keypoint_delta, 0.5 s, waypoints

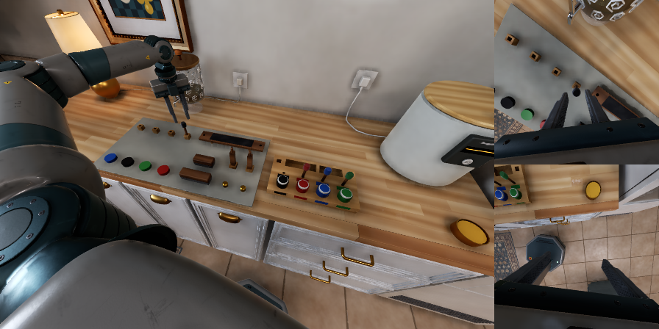R 526 278 -15, 0 100 0, 87 0 -50, 128. L -284 465 656, 0 100 0, 87 0 50, 42. Base. Head 30 50. Camera 1504, 0 77 64, 100 0 0

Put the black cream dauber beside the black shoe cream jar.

R500500500500500500500500500 L501538499499500501499499501 B500500500
